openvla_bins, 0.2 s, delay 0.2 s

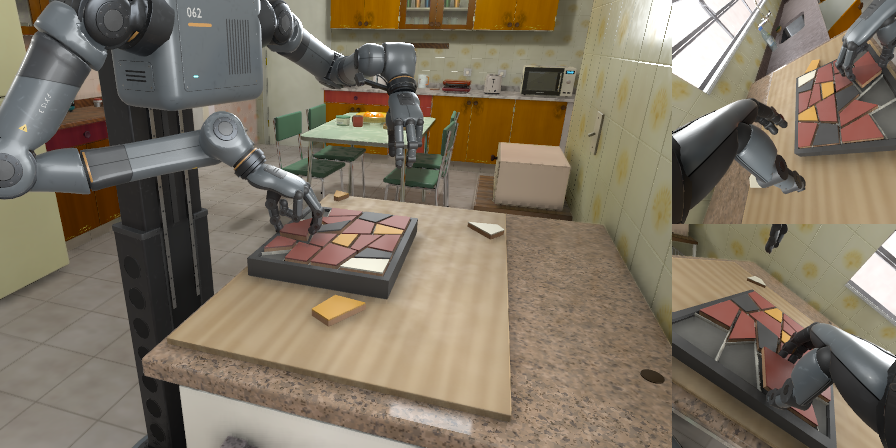R -78 2 938, 13 90 42, 97 -2 -25, 52, tips 17 11 124, 26 79 125, 6 81 125, -14 43 57. L 136 -150 1045, -1 93 37, -15 -36 92, 80, tips 16 1 124, 28 -95 125, 6 -95 125, -13 -40 66. Base. Camera 414, 2 -93 -36

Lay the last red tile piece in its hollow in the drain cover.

128 128 128 128 128 128 144 127 122 128 128 131 128 128 131 128 128 128 128 128 128 128 128 128 128 211 128 128 128 128 128 128 128 128 128 128 128 128 128 128 128
